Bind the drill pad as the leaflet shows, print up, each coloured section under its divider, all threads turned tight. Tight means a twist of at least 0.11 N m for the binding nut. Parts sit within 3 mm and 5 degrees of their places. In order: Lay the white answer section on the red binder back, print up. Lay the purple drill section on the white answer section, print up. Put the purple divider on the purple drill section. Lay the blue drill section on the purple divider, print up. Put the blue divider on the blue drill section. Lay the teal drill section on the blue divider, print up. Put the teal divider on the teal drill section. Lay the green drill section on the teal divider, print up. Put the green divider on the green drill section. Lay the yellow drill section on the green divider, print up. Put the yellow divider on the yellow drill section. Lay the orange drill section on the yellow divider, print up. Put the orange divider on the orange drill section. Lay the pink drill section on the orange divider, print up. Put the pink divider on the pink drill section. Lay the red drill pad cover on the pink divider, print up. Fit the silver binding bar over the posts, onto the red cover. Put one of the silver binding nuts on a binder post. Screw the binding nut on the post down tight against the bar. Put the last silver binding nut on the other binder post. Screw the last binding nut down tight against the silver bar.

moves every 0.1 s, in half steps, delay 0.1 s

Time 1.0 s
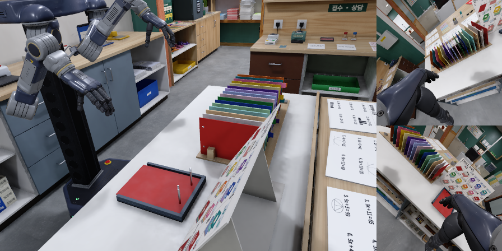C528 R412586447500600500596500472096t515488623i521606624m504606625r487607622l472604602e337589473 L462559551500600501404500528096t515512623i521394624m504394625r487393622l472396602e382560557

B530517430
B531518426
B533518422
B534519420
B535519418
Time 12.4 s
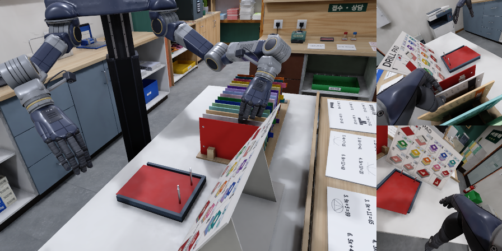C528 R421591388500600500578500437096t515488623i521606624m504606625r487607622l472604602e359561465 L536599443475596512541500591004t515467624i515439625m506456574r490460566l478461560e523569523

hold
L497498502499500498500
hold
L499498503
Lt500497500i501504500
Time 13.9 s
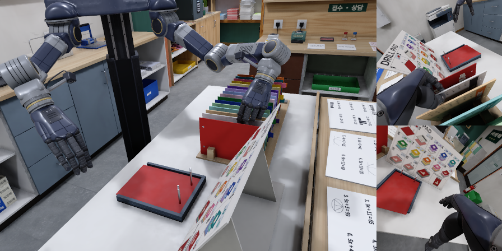C528 R421591388500600500578500437096t515488623i521606624m504606625r487607622l472604602e359561465 L536600443475596511541500591000t515461624i518448625m506456571r490460563l479461557e523569524

L498488504m500500497r500500497l501500498
L498474504t505471486m500500497r500500497l501500498
L498440501m500500497r500500497l500500498
L498406501
L497376502m500500497r500499497l500500498
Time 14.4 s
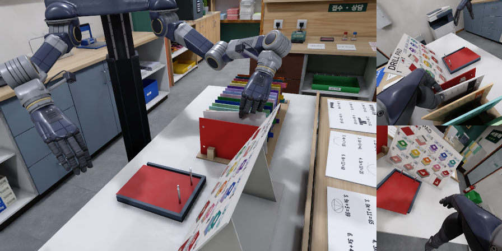C528 R421591388500600500578500437096t515488623i521606624m504606625r487607622l472604602e359561465 L536589443475596511541500591000t514460624i517448625m506456567r490460559l479461554e525564522

L495362503499502498500
L490358503497506495500t507472486m500500497l500499498
L483362503494510490500e501410478
L469378499489520481500m500499498r499499499e497420483
L458402499484528472500
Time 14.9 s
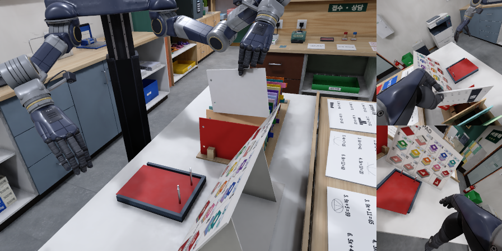C528 R421591388500600500578500437096t515488623i521606624m504606625r487607622l472604602e359561465 L533553443484598508549501587000t513459623i517448625m506456563r490459557l478460552e526543517

L442434497478538462500r500499499l500499499
L430462495474546452500
L423484495472550449500
L421496496472552449500t509473487r499499499
L421504496471554447500
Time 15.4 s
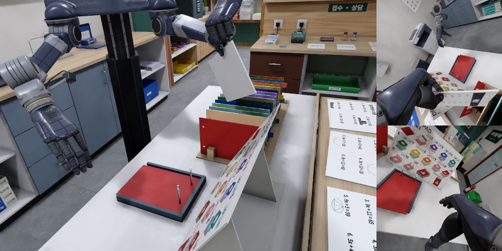C528 R421591388500600500578500437096t515488623i521606624m504606625r487607622l472604602e359561465 L516543440525595481580491560000t512459623i517448625m506455562r490458556l478459551e524545515

L423508495471554447500
L424522494471554447500e499534505
L425538491471554447500
L429560490474554448500t510473486
L430580488473554446500
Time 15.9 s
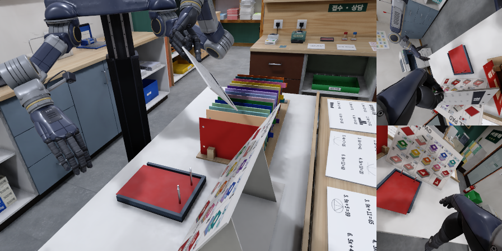C528 R421591388500600500578500437096t515488623i521606624m504606625r487607622l472604602e359561465 L497551436546564439588458522000t513459623i517448625m506455562r489457556l478459551e523557517

L434600486473554446500
L434612486475556445500
L435618485475556445500
L439620483475554445500e492566546
L443618482475554445500e492554546
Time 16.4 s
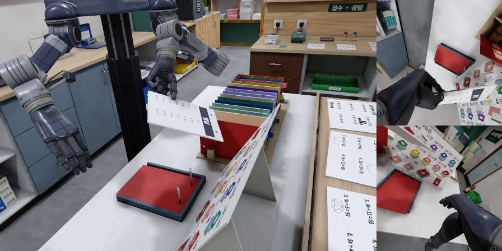C528 R421591388500600500578500437096t515488623i521606624m504606625r487607622l472604602e359561465 L478580429529524407560420498000t514460623i517448625m506455562r489457556l478459551e521577527

L451614484474554448500e494546545
L463606489477548453500e497534539
L476592491480540458500
L490570494485530467500t510472486i505528485
L501550497491522477500
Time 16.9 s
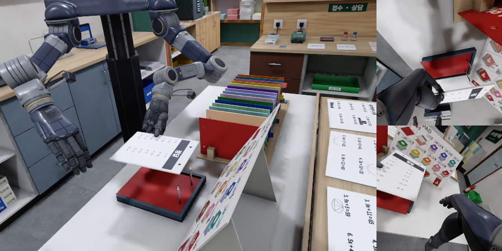C528 R421591388500600500578500437096t515488623i521606624m504606625r487607622l472604602e359561465 L467605426492499400521402499000t514460623i517448625m506455562r489457556l478459551e520586536

L504528500496512489500
L503510501497504495500
L501502502
L501500502
L501498502500500500500
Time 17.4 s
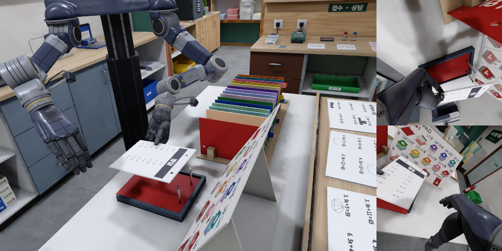C528 R421591388500600500578500437096t515488623i521606624m504606625r487607622l472604602e359561465 L467609426487498401515401500000t514460623i517448625m506455562r489457556l478459551e521585537

L501498502
Lt511472486
hold
hold
hold
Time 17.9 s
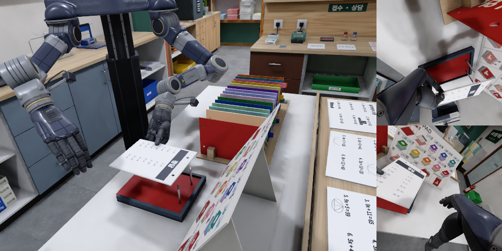C528 R421591388500600500578500437096t515488623i521606624m504606625r487607622l472604602e359561465 L467609426486498401515401500000t516460623i517448625m506455562r489457556l478459551e521585537

hold
L499496503499498503500
L499494503501496506500
L497502502503494510500
L497512502504492511500
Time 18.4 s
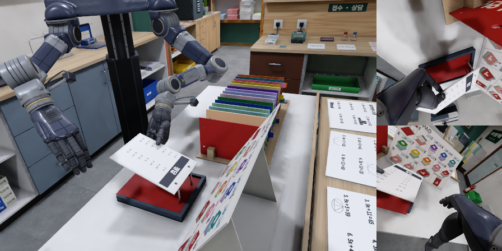C528 R421591388500600500578500437096t515488623i521606624m504606625r487607622l472604602e359561465 L467609426489499401519402499000t517460624i517448625m506455562r489457556l478459551e520586537

L498520501503492510500
L499522503501494506500
L499514503
hold
L499498503500500500500
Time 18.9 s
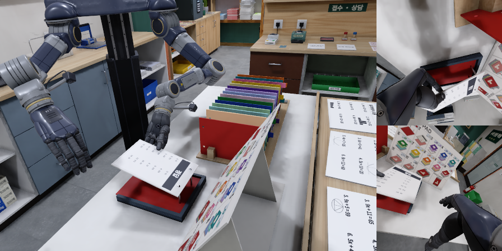C528 R421591388500600500578500437096t515488623i521606624m504606625r487607622l472604602e359561465 L467613426494500400524403498000t517460624i517448625m506455562r489457556l478459551e518589538

hold
hold
Lt507472486
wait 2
L499500503500500496500
L498502501499502491500
L497504502498502485500
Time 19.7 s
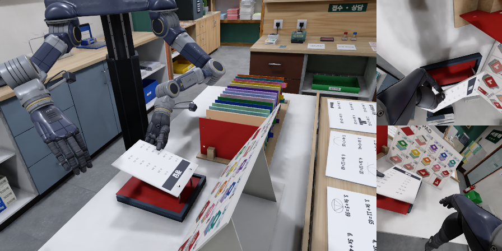C528 R421591388500600500578500437096t515488623i521606624m504606625r487607622l472604602e359561465 L467613425493501400521402498000t517460624i517448625m506455562r489457556l478459551e518589538

L498508504499502479500
L498508504498502478500
L498504501498502480500
L499500503499500487500
L501496502
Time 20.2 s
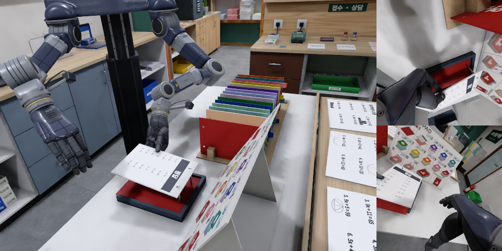C528 R421591388500600500578500437096t515488623i521606624m504606625r487607622l472604602e359561465 L467615426492501400504400499000t517460624i517448625m506455562r489457556l478459551e517588535

hold
hold
L499506503
L499512503
L499516503500500500500
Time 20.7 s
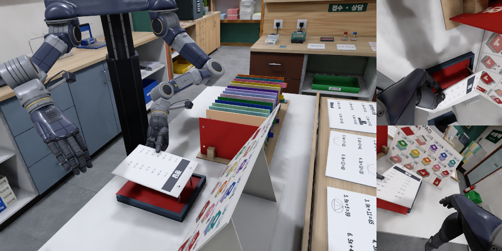C528 R421591388500600500578500437096t515488623i521606624m504606625r487607622l472604602e359561465 L467616426492501400504400498000t517460624i517448625m506455562r489457556l478459551e516589535

L501518502503500501500
L501520502504500500500
L500518500506500499500
L498518501506500499500
L501516502504500500500t506472486
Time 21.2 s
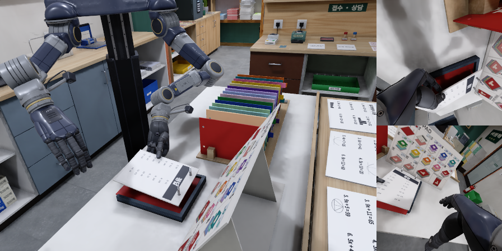C528 R421591388500600500578500437096t515488623i521606624m504606625r487607622l472604602e359561465 L467622425492506400503400494000t517460624i517448625m506455562r489457556l478459551e516589534

L499510503
L499504503503500501500
hold
hold
hold
hold
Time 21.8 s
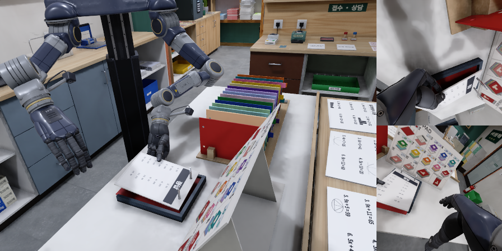C528 R421591388500600500578500437096t515488623i521606624m504606625r487607622l472604602e359561465 L467624425492508401503400492000t517460624i517448625m506455562r489457556l478459551e516588534

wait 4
L501498502
hold
hold
hold
L498500501500502500500t503485495i503515494
L500500500503502498500t501500500i500501500
L502502499518508494500t499501500i498499500
L502502499531514489500t499502499i496498499e514444450
L501504497540518486500t500503499i499497499
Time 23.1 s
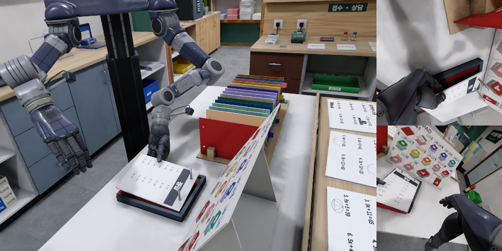C528 R421591388500600500578500437096t515488623i521606624m504606625r487607622l472604602e359561465 L467625425488517402500402483000t516462624i517445626m506455562r489457556l478459551e518582528

L501506497545520485500t500505500i499495499m500500502r500501502l500501501
L501502502540518488500t499503501i499494500m500503504r500502506l501503503
L502500508532514491500i499495500m500500505r500501504l501502505
L507500519518508494500m500502505r501502504
L513498530506502499500t499500500i499497500m500500507r500501505
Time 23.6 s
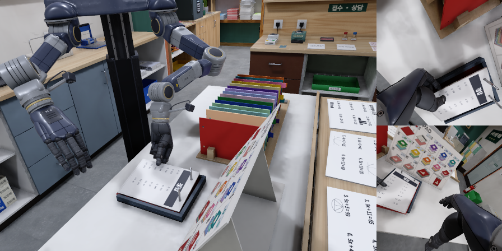C528 R421591388500600500578500437096t515488623i521606624m504606625r487607622l472604602e359561465 L467627426478550416484414452003t516466624i516440625m506456567r490459560l478461555e517570517

L516486535l500499503
L519468533i499498501m500499504r500499503
L526436529500498500500i500501500r500500502l500500502
L533410529502496503500i500502500r500500501
L546396538505488509500m500500501l501500501
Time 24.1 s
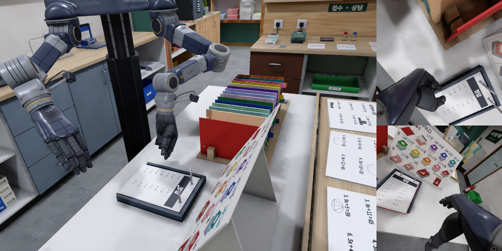C528 R421591388500600500578500437096t515488623i521606624m504606625r487607622l472604602e359561465 L473617434478551417484414451004t515466624i515438625m506457574r490460566l478461558e525565524

L560392546508480514500l501500501
L571396553510468522500i500501500e539466547
L577408559516458530500e536472553
L578432561521448539500e531484556
L578454561524440544500e522502557
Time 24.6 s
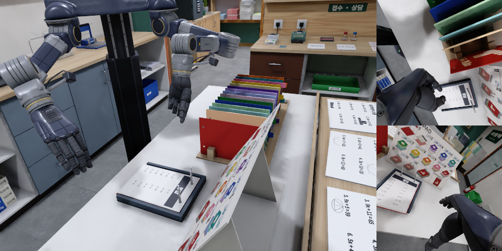C528 R421591388500600500578500437096t515488623i521606624m504606625r487607622l472604602e359561465 L491591448490557419516420442003t515466624i516440625m507457574r490460566l479461559e536558538

L579474560524434544500e516514558
L582488561525432543500
L580496562527432542500
L579496560527430542500
L581496559526430540500e504508551
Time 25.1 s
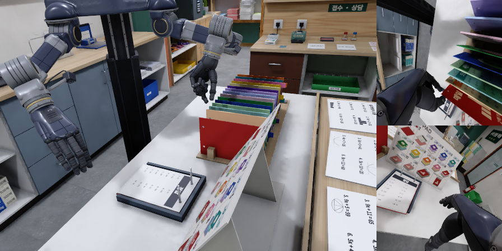C528 R421591388500600500578500437096t515488623i521606624m504606625r487607622l472604602e359561465 L514587464510576435577453456003t515466624i516440625m507457574r490460566l479461559e539563554

L581496559527432538500e505500548
L581494559527432535500e504498542
L581496559529430534500e502498536
L580496557530430531500e503492533
L580496557530430531500e504486530
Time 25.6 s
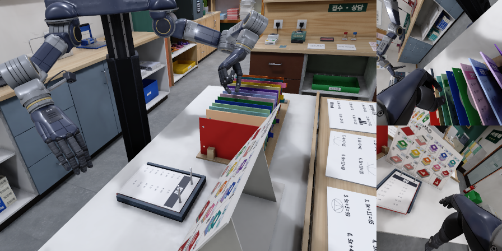C528 R421591388500600500578500437096t515488623i521606624m504606625r487607622l472604602e359561465 L537587481513593467599490510003t515466624i516440625m507457574r490460566l479461559e540562566

L579496556530430531500
L576498555532430530500
L566498545532430530500
L554500536531434528500
L536506525529442525500e503486505
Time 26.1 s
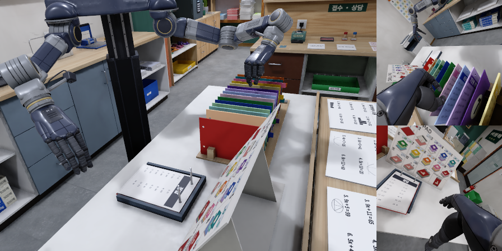C528 R421591388500600500578500437096t515488623i521606624m504606625r487607622l472604602e359561465 L557587496494600499573505569003t515466624i516440625m507457574r490460566l479461559e540559571

L524512516524450521500e501492506
L511520507516462516500e498504504
L502526503511474510500
L499522503505486504500
L498514501503494501500
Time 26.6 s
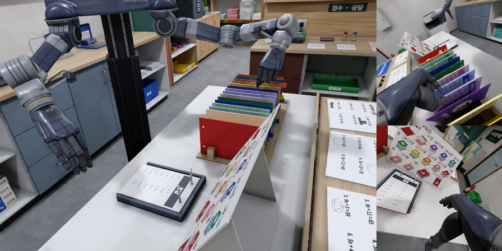C528 R421591388500600500578500437096t515488623i521606624m504606625r487607622l472604602e359561465 L561592499476596511542500591003t515466624i516440625m507457574r490460566l479461559e540560573

hold
hold
hold
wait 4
L496498500
hold
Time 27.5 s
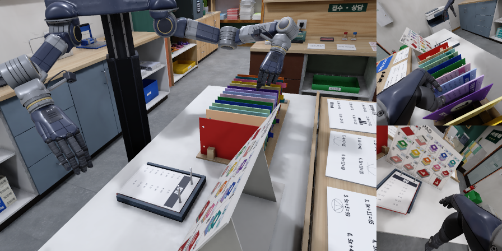C528 R421591388500600500578500437096t515488623i521606624m504606625r487607622l472604602e359561465 L561594499476596512541499591003t515466624i516440625m507457574r490460566l479461559e540560573

hold
L497498502
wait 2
L497504502498500501500
L498512504
L498522504
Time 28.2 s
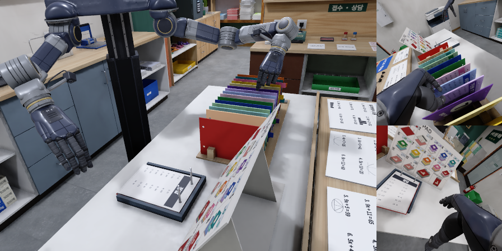C528 R421591388500600500578500437096t515488623i521606624m504606625r487607622l472604602e359561465 L561594499475596511541500591003t515466624i516440625m507457574r490460566l479461559e539561573

L497526502
L498524501
L498516501
L497508502
hold
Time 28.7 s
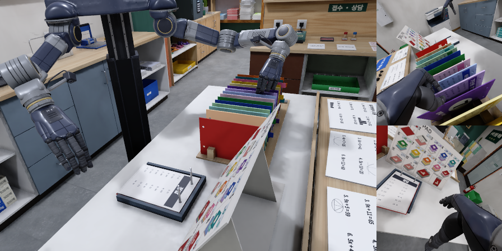C528 R421591388500600500578500437096t515488623i521606624m504606625r487607622l472604602e359561465 L561600499475596511541500591003t515466624i516440625m507457574r490460566l479461559e538564573

hold
Lt500497500i500504500
Lt500496500
Lt500496500i501505500
Lt500496500i501505500
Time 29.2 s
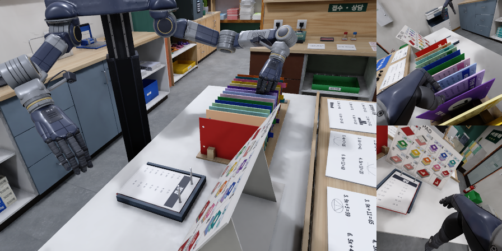C528 R421591388500600500578500437096t515488623i521606624m504606625r487607622l472604602e359561465 L561601499475596511541500591000t515463624i516443626m507457574r490460566l479461559e538564573

Lt500496500i501505500
Lt500496500i500502500
Lt501490496i502511495m500500499r500500499l500500499
Lt502479491i504522490m500500497r500500497l500500497
Lt504471485i506530483
L498492501m500500497r500500497l501500497
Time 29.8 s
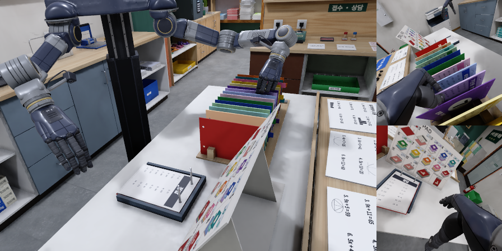C528 R421591388500600500578500437096t515488623i521606624m504606625r487607622l472604602e359561465 L561601499475596511541500591000t515460624i516447625m507457572r490460564l479461557e538564573

L498482501i506529484m500500497r500500497l501499498
L497460502m500500497l501499498
L497436502m500500497r500500497l500500498e513466495
L497408502e516450495
L497390502501500502500m500500497r500499497l500500498e516442488
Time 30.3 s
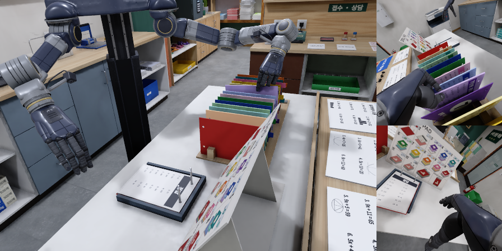C528 R421591388500600500578500437096t515488623i521606624m504606625r487607622l472604602e359561465 L561590499475596511541500591000t515459624i516447625m507456568r490460560l479460554e540558573

L496382500e516438479
L492380498500502500500m500500497r500499498l500499498e511434480
L483382491498504497500e507438480
L472388484496508493500e505440476
L459404473493514483500m500499498r500499499l500499499e504446475
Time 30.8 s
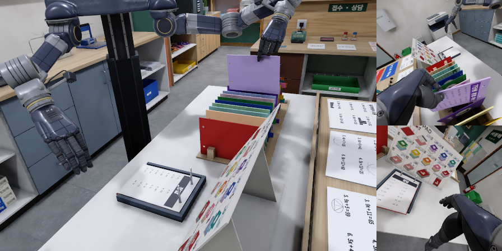C528 R421591388500600500578500437096t515488623i521606624m504606625r487607622l472604602e359561465 L559559498477597510543501590000t514459623i517447625m507456564r490459557l478459551e543541569

L444420464488524475500e500460477
L426444453481534465500e499478479
L415462446476542456500r499498499e499486479
L408480443475546450500e499494479
L405492442474550448500e499500475
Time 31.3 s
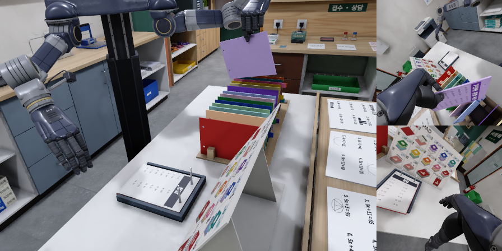C528 R421591388500600500578500437096t515488623i521606624m504606625r487607622l472604602e359561465 L543543485510599497567496574000t514459623i517447625m507455563r490457556l478458551e543534564

L405502442471552447500e500506468
L408506443471552447500e499504466
L411514443472552449500e498506464
L413526442474554448500e496514458
L413540442474554448500e494518455
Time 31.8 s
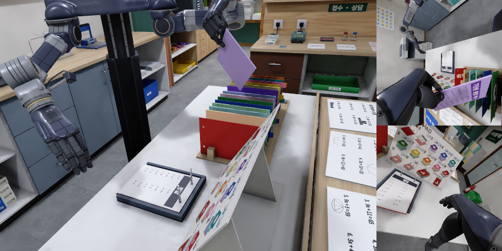C528 R421591388500600500578500437096t515488623i521606624m504606625r487607622l472604602e359561465 L519545467545579458587471539000t514459623i517447625m507455563r490457556l478458551e542536555

Re504498500 L414554441474554448500e495526459
Re506500499 L417570442475554450500e493536460
Re504500500 L419584441475554450500e490544459
L421592440475554450500e487546459
L421598440475554450500e485546458
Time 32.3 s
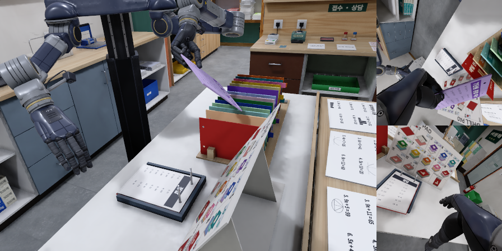C528 R421591388500600500578500437096t515488623i521606624m504606625r487607622l472604602e359561465 L497561449543541420575435507000t514459623i517447625m507455563r490457556l478458551e540545543

L423602441476554451500
L425604440477552453500
L432604443480548454500
L442602448483542459500
L455596459486534469500
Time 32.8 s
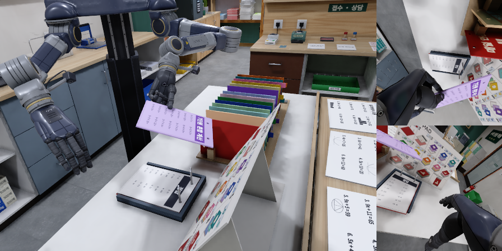C528 R421591388500600500578500437096t515488623i521606624m504606625r487607622l472604602e359561465 L475587432510509401540408496000t514459623i517447625m507455563r490457556l478458551e533557531

L468588470489524477500t506472486
L483574482494514485500
L493562492498508492500
L499544498
L503528501
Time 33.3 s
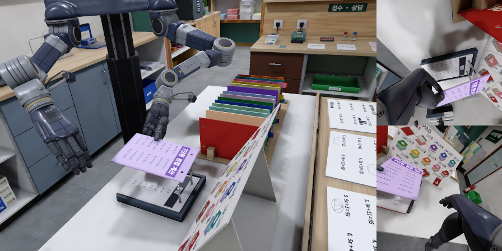C528 R421591388500600500578500437096t515488623i521606624m504606625r487607622l472604602e359561465 L467607425493501400524403497000t515459624i517447625m507455563r490457556l478458551e528567528

L503516501
L501508502
hold
hold
hold
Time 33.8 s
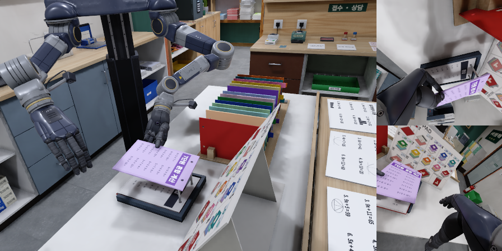C528 R421591388500600500578500437096t515488623i521606624m504606625r487607622l472604602e359561465 L467611425494502400524403497000t515459624i517447625m507455563r490457556l478458551e527568528

hold
L501498502
L504498502
hold
hold
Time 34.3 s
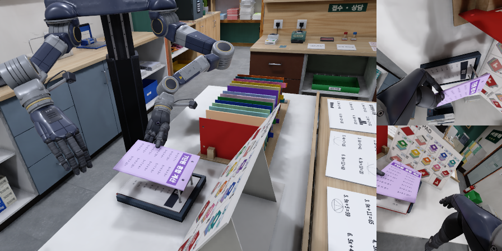C528 R421591388500600500578500437096t515488623i521606624m504606625r487607622l472604602e359561465 L468611425494502400524403497000t515459624i517447625m507455563r490457556l478458551e527568529

hold
hold
hold
hold
hold
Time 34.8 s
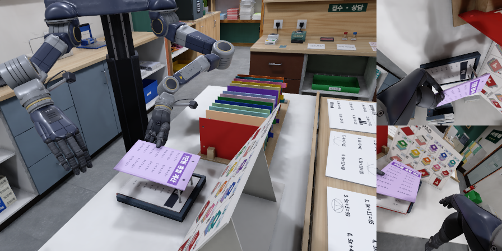C528 R421591388500600500578500437096t515488623i521606624m504606625r487607622l472604602e359561465 L468611425494502400524403497000t515459624i517447625m507455563r490457556l478458551e527568529

hold
L499500503497502499500
L499504503495506496500
L501506502495510491500
L500508500497512490500
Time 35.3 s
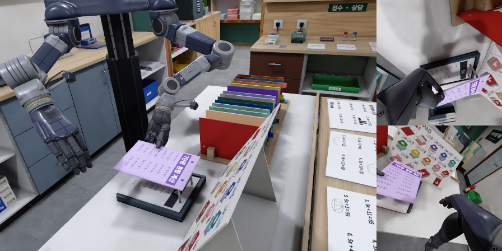C528 R421591388500600500578500437096t515488623i521606624m504606625r487607622l472604602e359561465 L468611425490500401521402498000t515459624i517447625m507455563r490457556l478458551e528568529

L500506500498510492500
L498504501497508495500
hold
hold
hold
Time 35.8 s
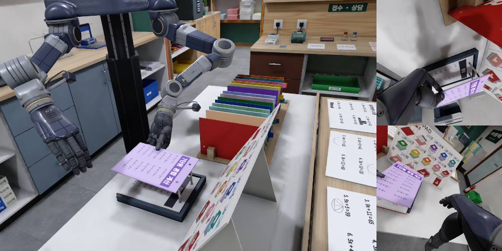C528 R421591388500600500578500437096t515488623i521606624m504606625r487607622l472604602e359561465 L467613425484499401517401498000t515459624i517447625m507455563r490457556l478458551e528566529

hold
hold
hold
hold
L499500503
L499502503499498498500
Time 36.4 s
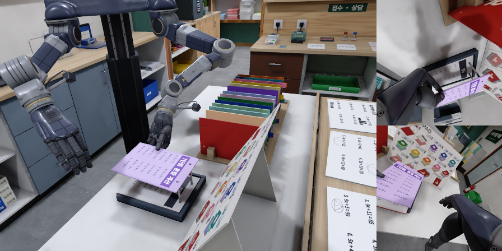C528 R421591388500600500578500437096t515488623i521606624m504606625r487607622l472604602e359561465 L467613425484499401517401498000t515459624i517447625m507455563r490457556l478458551e528566529

L499506503
L498506501
L498506501
L499504503
L499508503
